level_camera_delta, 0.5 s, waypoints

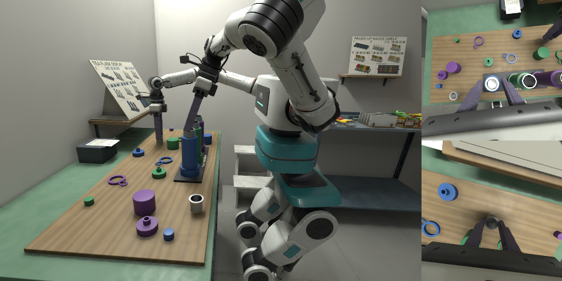R -257 333 1003, 0 100 0, -3 0 100, 40. L -72 188 683, -34 94 0, 1 0 100, 56. Base. Camera 394, 1 33 94, 100 -2 0

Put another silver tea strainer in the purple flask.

R508457495500500500490 L504480478 B500500500
